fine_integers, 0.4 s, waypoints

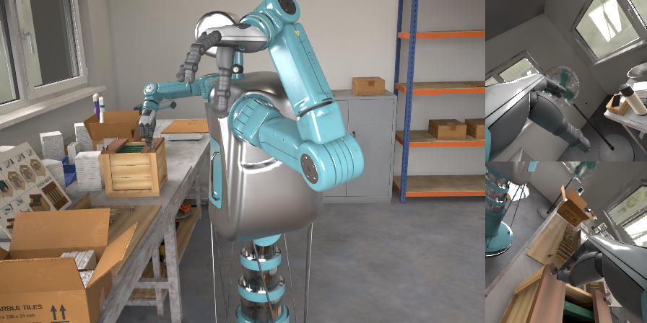R 311 -601 225, 5 6 -100, 44 90 8, 0, tips 15 40 124, 16 54 125, 7 45 63. L 215 563 571, 40 32 -86, -57 -64 -51, 96, tips 15 12 123, 21 -106 124, 4 -106 125. Base. Camera 309 1302 666, -19 -94 -27, -98 21 -3
31121,-60085,22515,6972,30278,1144,0,1505,4015,12432,1632,5364,12545,672,4476,6303,21528,56333,57116,-24640,9644,-3654,9600,1515,1198,12310,2120,-10565,12424,405,-10619,12530,0,0,0

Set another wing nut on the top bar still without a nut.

31110,-60089,22445,7009,30386,1040,17,1555,4165,12382,1682,5114,12495,671,4480,6296,21562,56329,57132,-24639,9644,-3655,9600,1513,1192,12311,2123,-10561,12426,405,-10614,12531,1,-35,-2
